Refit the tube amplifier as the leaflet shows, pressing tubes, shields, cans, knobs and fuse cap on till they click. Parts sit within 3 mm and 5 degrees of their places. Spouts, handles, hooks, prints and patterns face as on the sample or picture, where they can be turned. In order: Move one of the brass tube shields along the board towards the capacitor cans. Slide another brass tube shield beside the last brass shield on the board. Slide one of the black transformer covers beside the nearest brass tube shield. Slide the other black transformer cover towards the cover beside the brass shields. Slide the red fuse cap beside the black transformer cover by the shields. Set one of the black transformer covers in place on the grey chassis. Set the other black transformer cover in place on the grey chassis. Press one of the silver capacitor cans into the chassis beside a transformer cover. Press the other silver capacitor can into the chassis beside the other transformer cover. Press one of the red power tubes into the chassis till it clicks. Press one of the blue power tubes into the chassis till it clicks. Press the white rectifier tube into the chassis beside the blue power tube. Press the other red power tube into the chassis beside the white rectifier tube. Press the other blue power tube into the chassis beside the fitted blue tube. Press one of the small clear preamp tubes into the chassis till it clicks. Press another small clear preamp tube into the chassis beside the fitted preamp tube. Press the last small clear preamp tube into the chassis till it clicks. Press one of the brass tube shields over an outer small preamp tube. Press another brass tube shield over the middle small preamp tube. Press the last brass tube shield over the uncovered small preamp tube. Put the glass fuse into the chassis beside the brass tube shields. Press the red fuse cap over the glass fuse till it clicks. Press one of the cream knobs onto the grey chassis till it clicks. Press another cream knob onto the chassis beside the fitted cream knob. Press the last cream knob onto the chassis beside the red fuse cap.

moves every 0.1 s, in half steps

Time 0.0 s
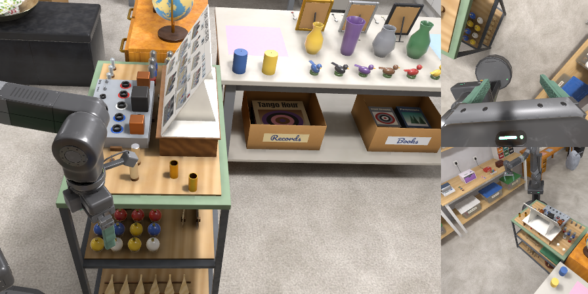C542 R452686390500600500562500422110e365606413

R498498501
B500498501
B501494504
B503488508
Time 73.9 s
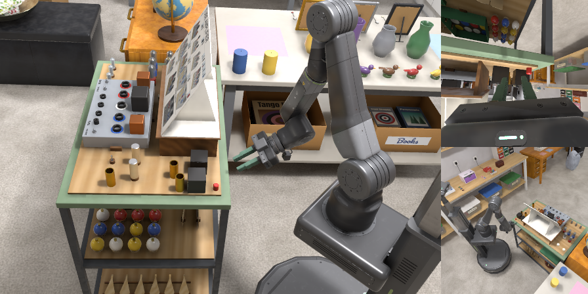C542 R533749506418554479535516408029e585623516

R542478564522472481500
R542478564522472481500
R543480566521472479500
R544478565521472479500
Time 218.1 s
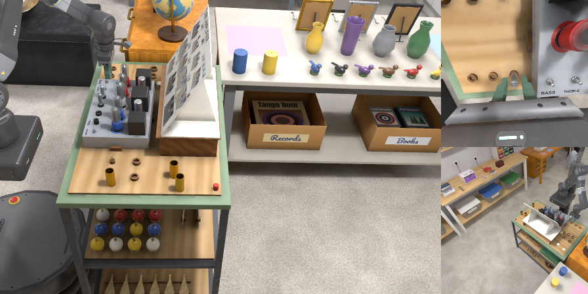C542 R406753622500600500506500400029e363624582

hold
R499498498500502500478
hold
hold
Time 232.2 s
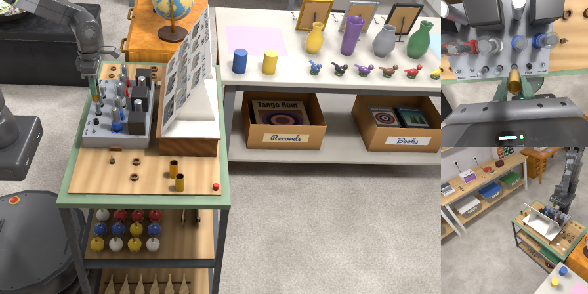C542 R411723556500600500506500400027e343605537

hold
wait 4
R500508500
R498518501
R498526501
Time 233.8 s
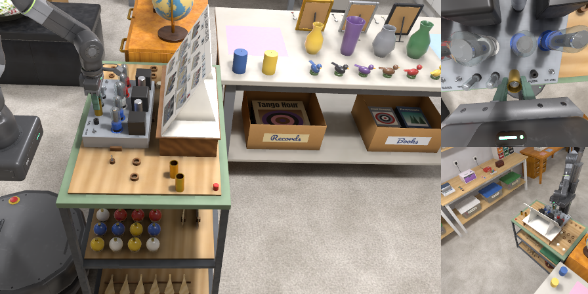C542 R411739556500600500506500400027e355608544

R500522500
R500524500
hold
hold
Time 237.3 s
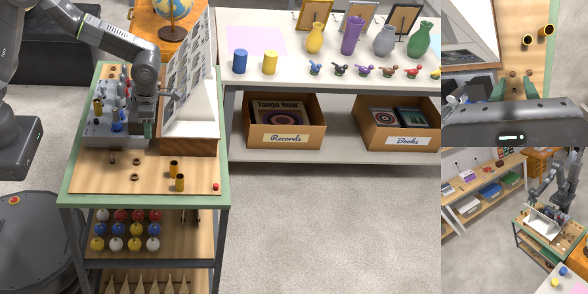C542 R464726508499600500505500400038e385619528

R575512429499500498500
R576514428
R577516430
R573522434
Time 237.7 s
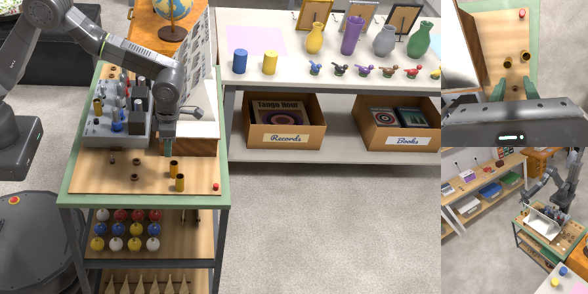C542 R481730493499600500505500400038e400630521

R558544446
R541562461
R522560481
R506544495
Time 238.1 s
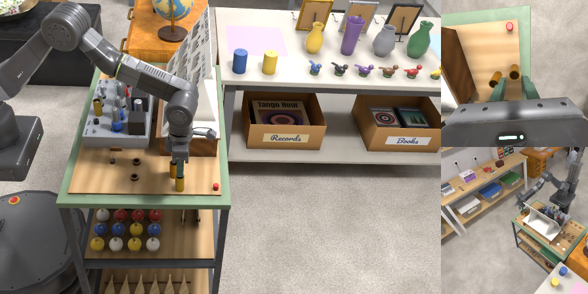C542 R489741486499600500506500400038e410641516

R498522501
hold
R498500501
hold
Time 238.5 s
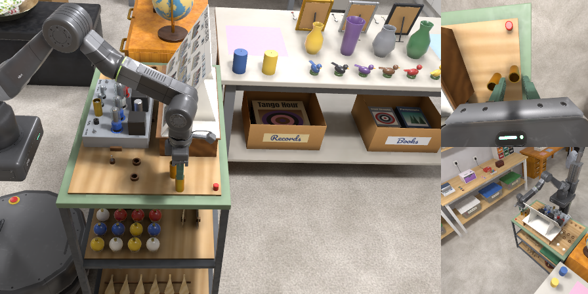C542 R489743486500600500505500400038e411642515

hold
hold
R496496502
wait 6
R496510502
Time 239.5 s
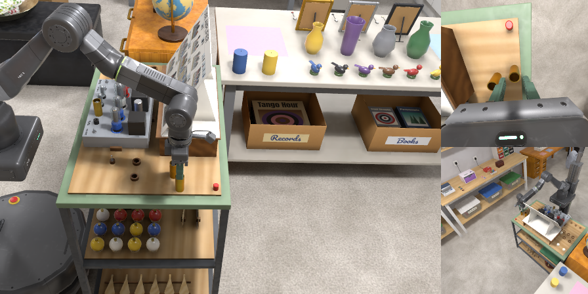C542 R488743486500600500505500400038e411642516

R496524502
R498534501
R498534501
R498530501
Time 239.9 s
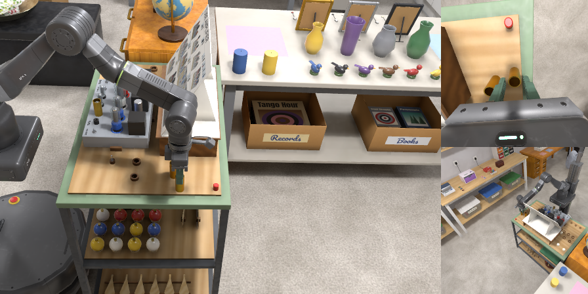C542 R488750486500600500505500400038e413645515

R498526501
R498516501
hold
hold
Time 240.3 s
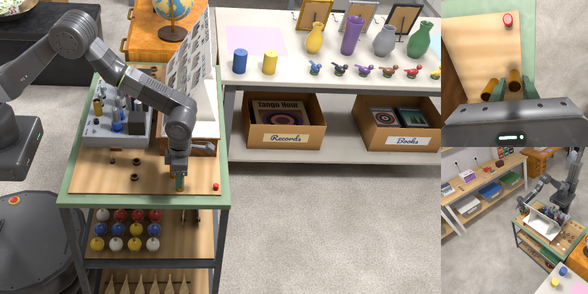C542 R488754486500600500505500400038e414646515

R498496501500500500476
hold
hold
hold
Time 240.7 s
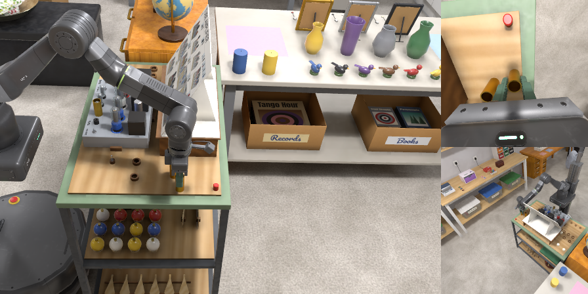C542 R488753486500600500505500400027e414646515

hold
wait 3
R498478501
R495454504
R486428513
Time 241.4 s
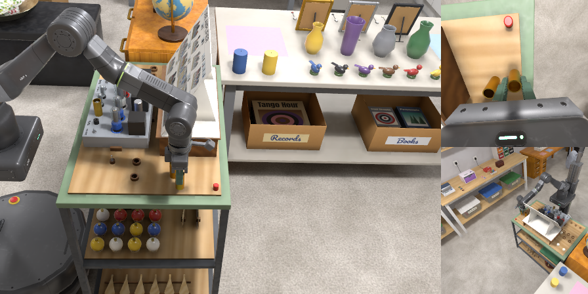C542 R488751486500600500505500400027e413644515

R474418528
R453424549
R437442568
R428454576
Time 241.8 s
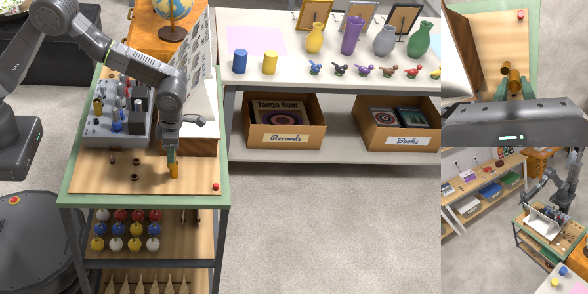C542 R481735493500600500505500400027e401631521

R426460577
R426462577
R426462577
R426460577
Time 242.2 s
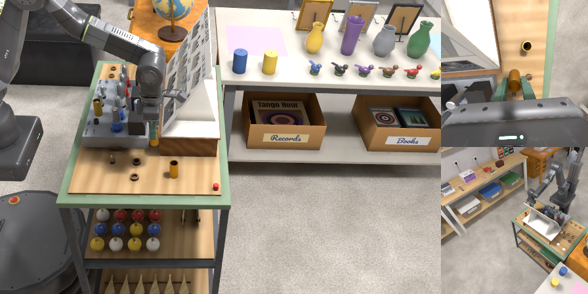C542 R466727510500600499505499400027e386620529

R426460577
R426462577
R426462577
R427462575
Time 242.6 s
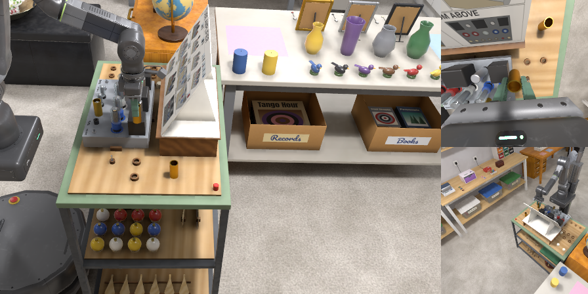C542 R449718528500600499505499400027e369611534

R427462575
R426462577
R426462577
R426462577
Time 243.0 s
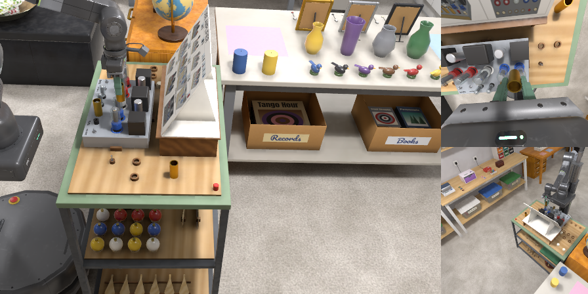C542 R435711543500600499505499400027e352606536

R427462575
R428462576
R428470576
R433500569
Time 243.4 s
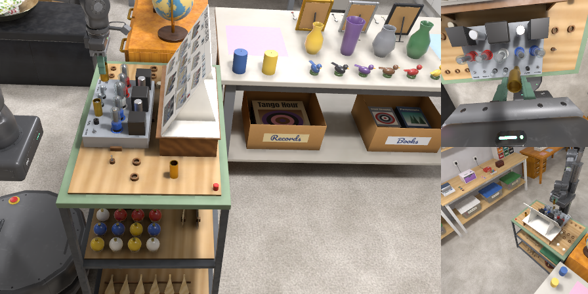C542 R418703561500600499505499400027e338604534

R445536557
R468570535
R489588514
R501578502
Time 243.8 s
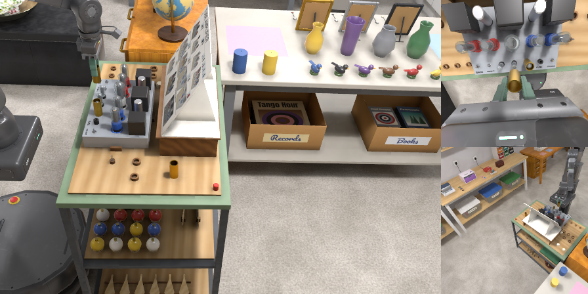C542 R410715569500600499506499400027e341605537

R502554499
R499526498
hold
hold
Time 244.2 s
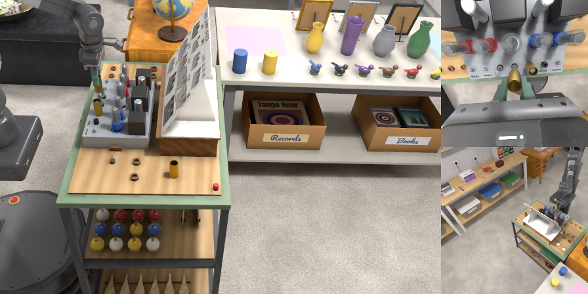C542 R410723569500600500505500400027e345605540

hold
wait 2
R501500497
hold
hold
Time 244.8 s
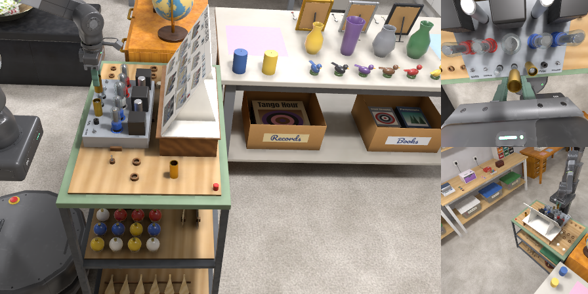C542 R410723569500600500505500400027e345605540

R500500500
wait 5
R499508498
R499518498502500499500
R499526498
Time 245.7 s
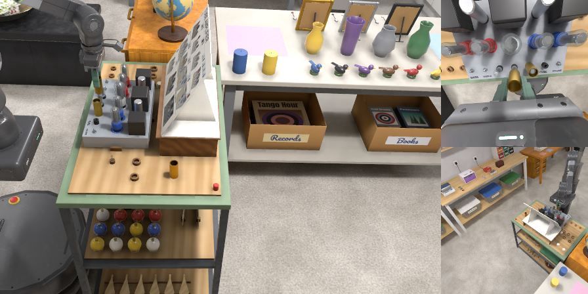C542 R410725569500600500505500400027e346606541

R499530498
R499536498
R500540500
R500540500
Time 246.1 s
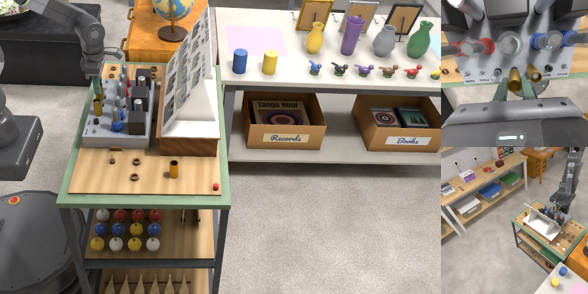C542 R410732569500600500505500400027e351607545

R499538498
R499530498
R497524499
R499524498
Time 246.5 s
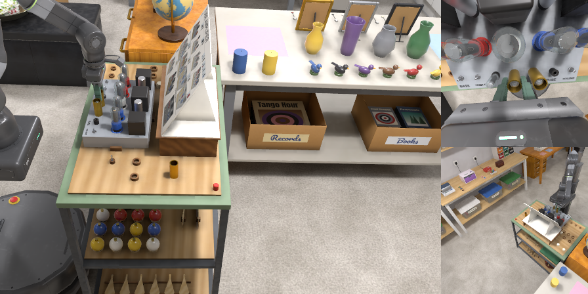C542 R410739569500600500505500400027e355609548

R500522500
R500522500
hold
hold
R499512498
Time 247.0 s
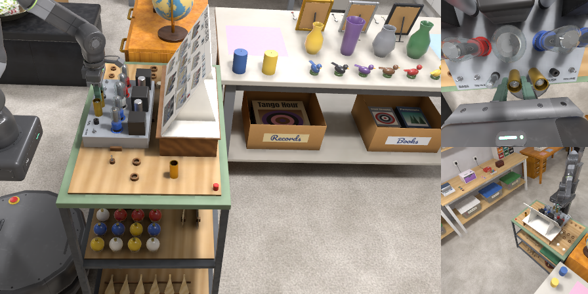C542 R410739569500600500506500400027e356609549

R499502498500502500510
R499500498500502500507
R499500498500500500500
hold
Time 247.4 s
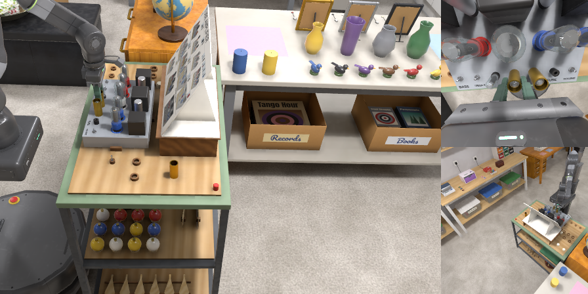C542 R410739569500600500505500400028e355609548

hold
hold
R500498500
hold
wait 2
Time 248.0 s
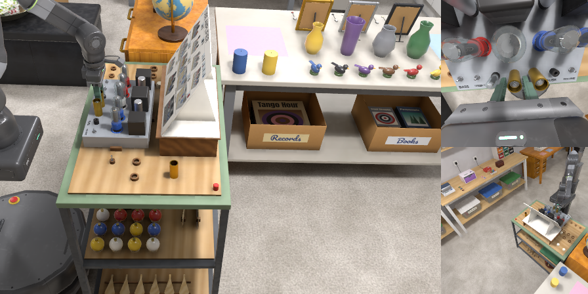C542 R410739569500600500505500400034e355609548

R499478498
R499454498
R502426495
R508410489
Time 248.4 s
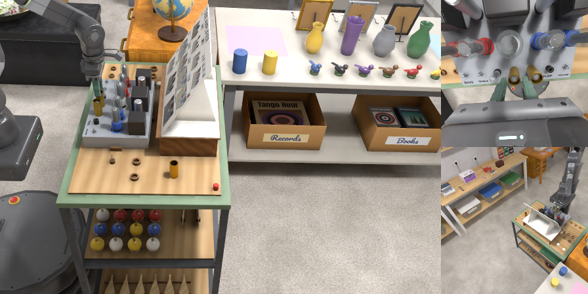C542 R411730569500600500505500400034e349607544

R529420468501500497500
R554446446499500494500
R572478428501500493500
R580500422500500491504
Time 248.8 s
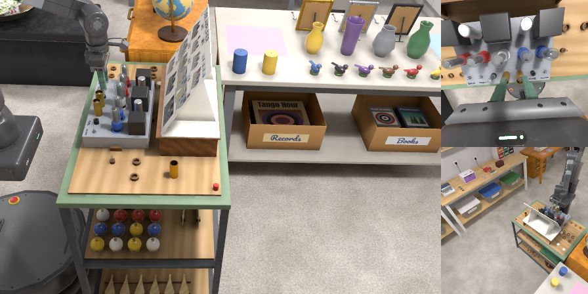C542 R420718559504600501505501400034e346605538

R581510419500500491500
R581512419498500492500
R581510419499500489500
R581510419499500489500
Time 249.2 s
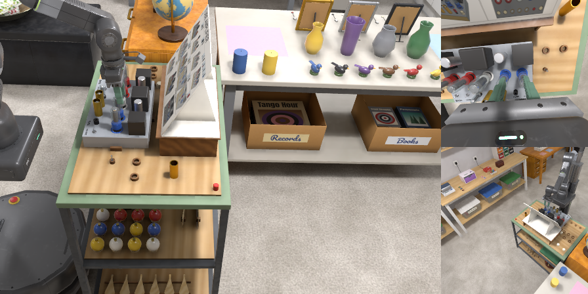C542 R438720542510599501505501400038e357608537

R580510417499500489500
R581512419499500489500
R581512419500500491500
R581512419498500492500
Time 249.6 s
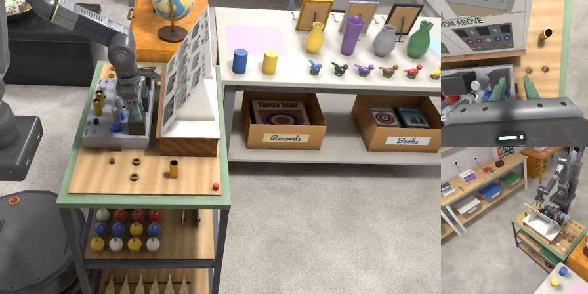C542 R453722527516599502505501400038e370612533

R581510419499500489500
R579510420499500489500
R576518422500500491500
R572530428500500491500
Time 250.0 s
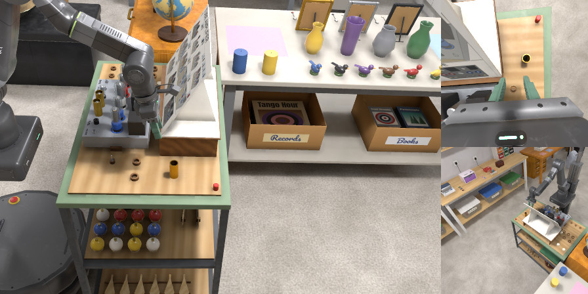C542 R472725508522597502506501400038e383618527

R553556448
R529576468497502495500
R512572488498502496500
R501552497
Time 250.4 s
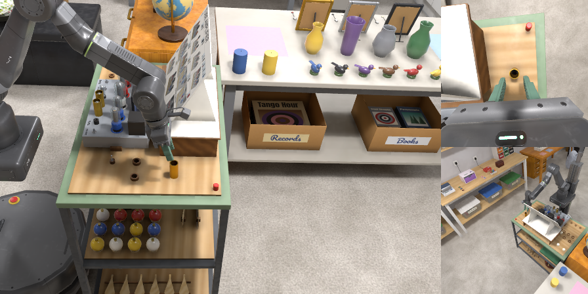C542 R481739500526597501505500400038e395626522

R498526501
hold
hold
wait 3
R496498502
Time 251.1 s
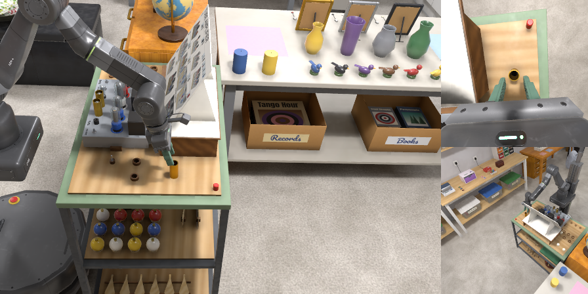C542 R481743500526597501505500400038e397627522

hold
hold
hold
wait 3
R503512501500498500500
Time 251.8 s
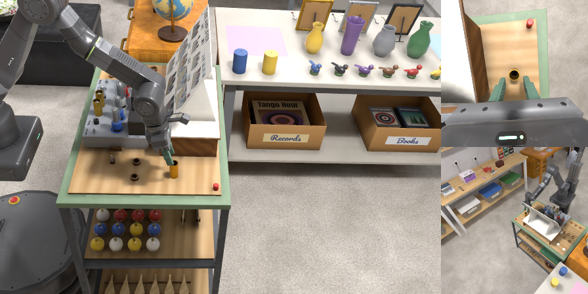C542 R480743500526597501505500400038e397627522

R505526502
R509536500
R507536501
R507534501
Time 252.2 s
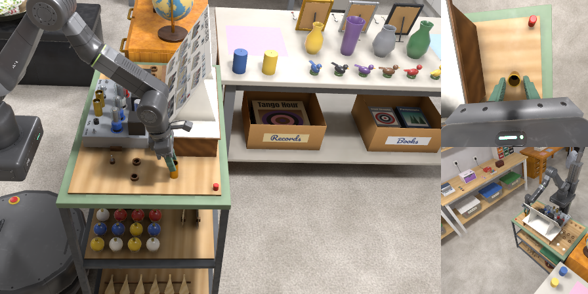C542 R482750500526597502506500400038e401631522

R507528501
R503514501
R501504502
R498498501
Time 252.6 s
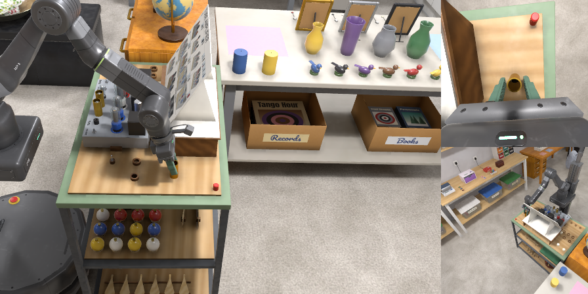C542 R483753500526597502506500400038e404633522

R498498501500500500476
hold
hold
hold
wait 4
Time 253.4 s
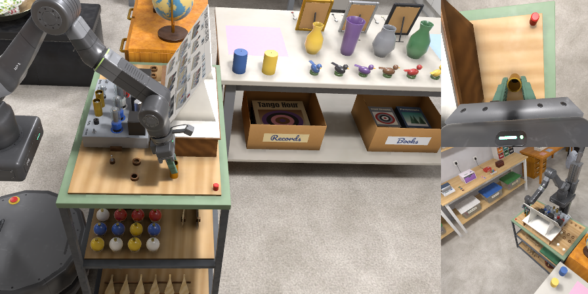C542 R483753500526597502506500400027e404633522

R494480501
R488456499
R484428499
R483408501
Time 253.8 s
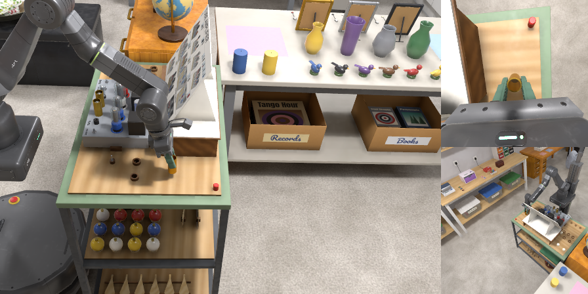C542 R482745500526597502506500400027e399629522

R479398512
R474404524
R458428547
R441456570
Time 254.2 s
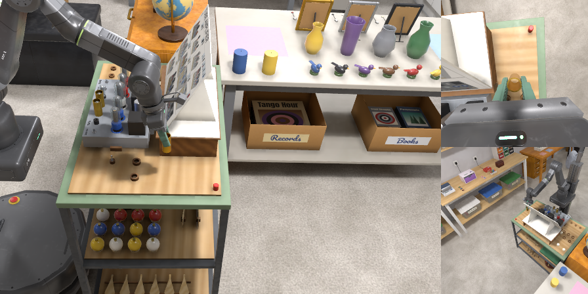C542 R476726505526597502505500400027e385619525

R430470582
R429474583
R430476580
R428476581
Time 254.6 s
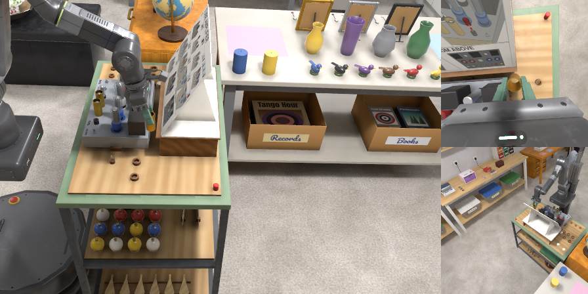C542 R463721520526597501505500400027e370612532

R428476581
R428476581
R430476582
R430476582
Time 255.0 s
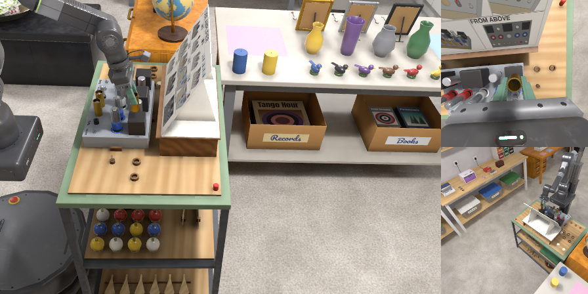C542 R448716537526597501505500400027e354607536

R430476580
R430476580
R430476580
R430476582
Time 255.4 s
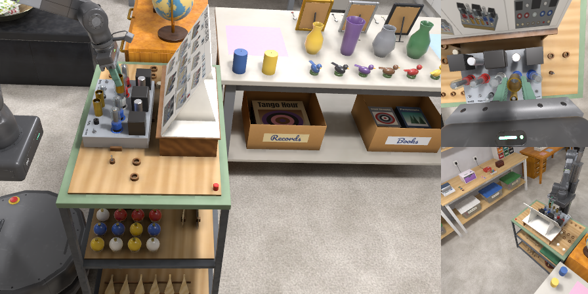C542 R433711555526597501505500400027e341605535

R430476580
R430478582
R431492579
R436512575
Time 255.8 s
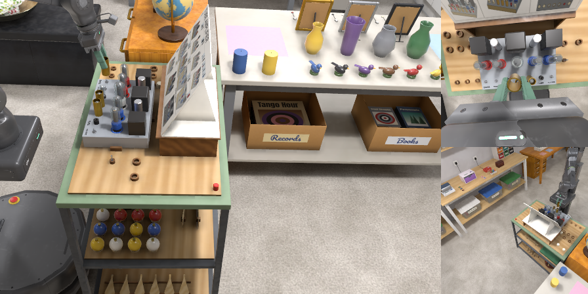C542 R418706572526596501505500400027e333604532

R458548551
R479576526
R495574509
R499552503
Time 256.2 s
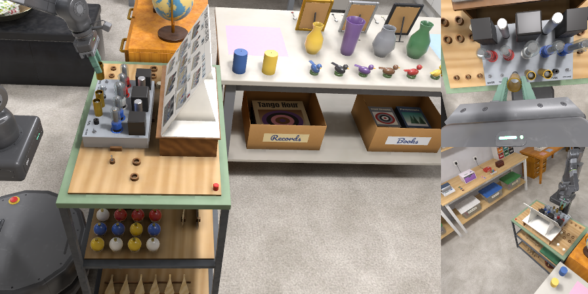C542 R410718581526597501505500400027e338605538

R499526498
hold
hold
hold
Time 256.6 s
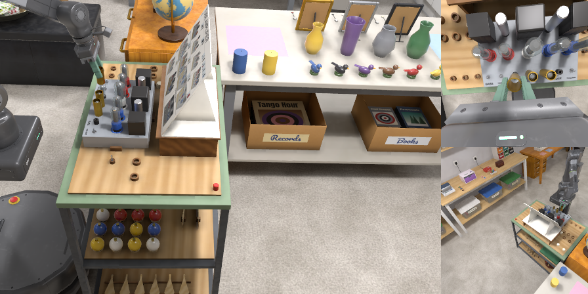C542 R410723582526597502505500400027e340605540

R500500500
hold
hold
hold
hold
hold
hold
R501500497
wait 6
R499508498
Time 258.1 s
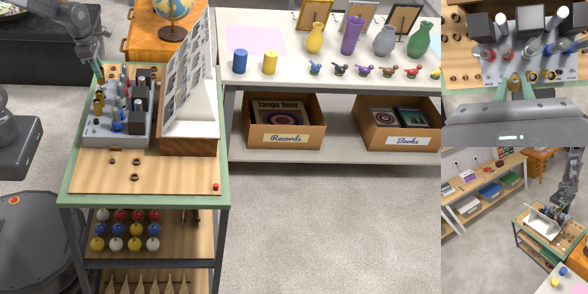C542 R411723581526597502506500400027e340605541

R497518499
R498524501
R500528500
R499536498
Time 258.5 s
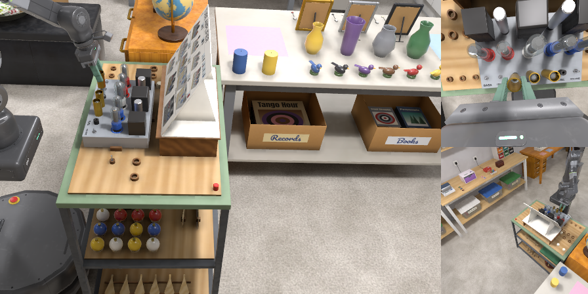C542 R410727582526597502506500400027e342606544

R499542498
R499542498
R499538498
R500530500
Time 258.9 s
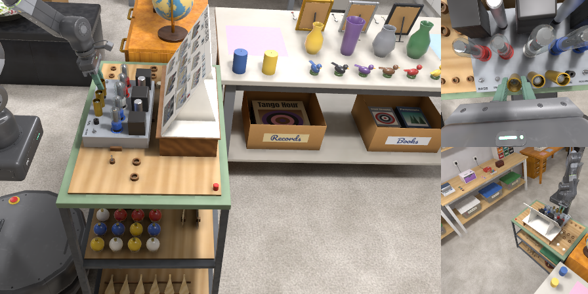C542 R410737582526597502506500400027e348607550

R499524498
R499520498
R499522498
R499522498500500500500
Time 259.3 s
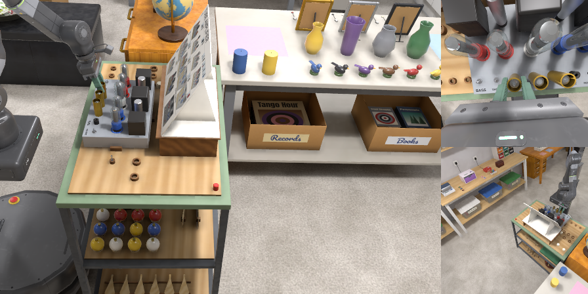C542 R410739582526596502506500400027e350608552

R501522497
hold
hold
R501512497
R499502498498500501510
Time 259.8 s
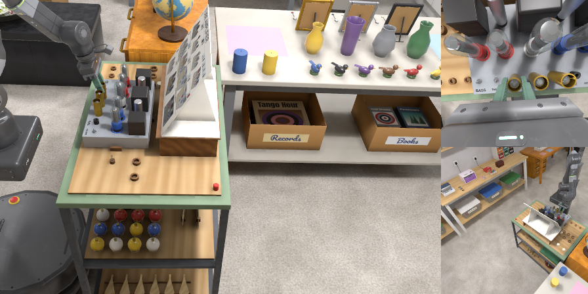C542 R410739582527596502506500400027e350608552

R499500498498500501507
hold
hold
hold
